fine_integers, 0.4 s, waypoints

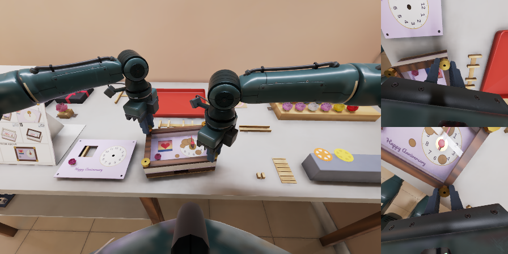R 392 -67 79, 1 -1 -100, 79 -61 1, 22. L 501 140 80, 0 0 -100, 95 -30 0, 22. Base. Head 0 44. Camera 111 0 457, 72 0 -69, 0 -100 0
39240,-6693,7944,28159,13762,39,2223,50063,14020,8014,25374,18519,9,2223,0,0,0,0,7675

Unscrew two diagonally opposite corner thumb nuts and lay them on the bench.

39236,-6659,8734,28137,13800,-17,0,50061,14043,8782,25364,18528,7,8,-20,11,0,-2,7672
